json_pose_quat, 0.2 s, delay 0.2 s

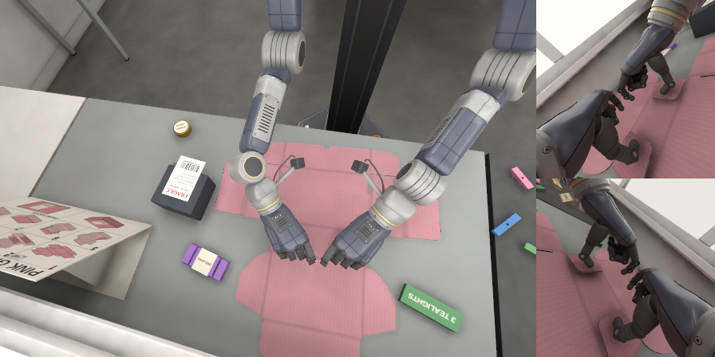R 628 -48 29, 23 26 -94, 64 69 34, 39, tips 17 10 115, 15 84 117, 6 43 74, -10 40 66, -21 39 59. L 618 33 38, 29 -18 -94, -79 51 -34, 41, tips 17 -8 115, 15 -85 116, 6 -43 74, -10 -40 66, -21 -39 59. Base. Camera 713 -28 682, -34 -21 -92, -28 95 -11
{"right": {"position": [0.628, -0.048, 0.029], "rotation": [0.061, 0.360, 0.916, 0.164], "gripper": 0.039, "thumb": [0.017, 0.010, 0.115], "index": [0.015, 0.084, 0.117], "middle": [0.006, 0.043, 0.074], "ring": [-0.010, 0.040, 0.066], "little": [-0.021, 0.039, 0.059]}, "left": {"position": [0.618, 0.033, 0.038], "rotation": [0.083, -0.472, 0.864, -0.151], "gripper": 0.041, "thumb": [0.017, -0.008, 0.115], "index": [0.015, -0.085, 0.116], "middle": [0.006, -0.043, 0.074], "ring": [-0.010, -0.040, 0.066], "little": [-0.021, -0.039, 0.059]}, "base": [0.000, 0.000, 0.000]}

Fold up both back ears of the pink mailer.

{"right": {"position": [0.632, -0.083, 0.073], "rotation": [0.061, 0.360, 0.917, 0.164], "gripper": 0.041, "thumb": [0.014, 0.008, 0.115], "index": [0.015, 0.084, 0.116]}, "left": {"position": [0.617, 0.040, 0.040], "rotation": [0.084, -0.472, 0.864, -0.151], "thumb": [0.014, -0.008, 0.115], "index": [0.015, -0.084, 0.116]}}
